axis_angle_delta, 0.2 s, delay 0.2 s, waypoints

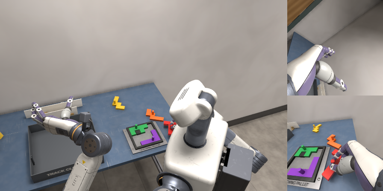R 228 -440 76, 60 40 -69, 56 -83 0, 2, tips 16 34 125, 16 59 126, 6 44 67, -10 41 60, -21 40 54. L 514 145 634, 67 -74 7, -74 -67 1, 96, tips 15 12 123, 21 -106 124, 4 -106 125, -13 -107 122, -28 -104 102. Camera 7 624 1220, 28 -71 -65, -92 -39 3

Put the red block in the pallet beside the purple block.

right position: 0.0 0.0 1.4; rotation: 0.00 -0.38 0.93 0.1; gripper: 0.0; thumb: 0.0 0.7 -0.2; index: 0.1 -0.8 -0.3; middle: 0.0 0.0 -0.3; ring: 0.0 0.1 -0.1; little: 0.0 0.0 0.0
left position: 0.0 0.0 0.0; rotation: 0.04 0.04 1.00 0.2
